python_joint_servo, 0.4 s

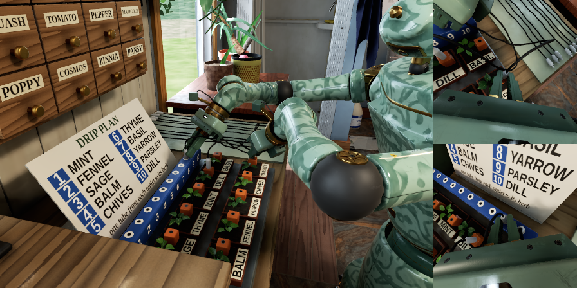R joints 99 23 -68 87 -145 78 4, 741 -33 61, 56 39 -73, 57 -82 -1, 12. L joints 118 29 -93 120 -134 63 29, 554 -37 61, 38 -57 -73, -82 -57 1, 11. Torso joints 86. Base. Camera 596 733 463, 8 -89 -44, -100 -8 -1
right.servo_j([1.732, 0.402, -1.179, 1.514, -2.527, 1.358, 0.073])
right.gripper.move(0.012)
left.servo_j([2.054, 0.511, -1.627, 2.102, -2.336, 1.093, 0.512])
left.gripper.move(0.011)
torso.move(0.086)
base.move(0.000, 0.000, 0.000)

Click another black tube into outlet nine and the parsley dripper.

right.servo_j([1.729, 0.403, -1.178, 1.512, -2.526, 1.356, 0.071])
right.gripper.move(0.027)
left.servo_j([2.055, 0.513, -1.628, 2.103, -2.341, 1.092, 0.510])
left.gripper.move(0.026)
